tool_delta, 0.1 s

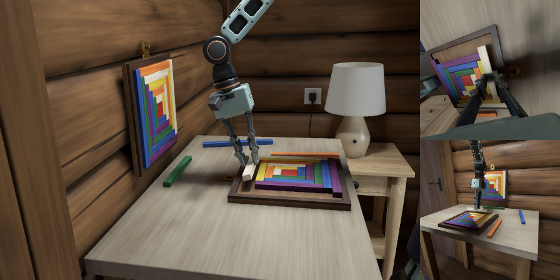R 84 332 883, 25 97 -7, -94 26 23, 19. Base. Camera 403, -1 30 95, 100 5 0

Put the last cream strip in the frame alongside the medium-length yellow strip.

R489500503501499500494 B500500500
